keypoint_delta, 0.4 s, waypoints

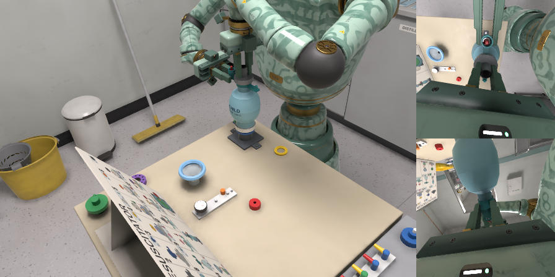R 21 505 899, 60 2 -80, 80 -1 60, 21. L 54 467 855, 0 100 0, 90 0 44, 21. Base. Camera 712, -6 63 77, 100 10 0

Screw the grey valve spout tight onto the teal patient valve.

R501500500515499513482500488 L499499500514499508487500494 B500500501
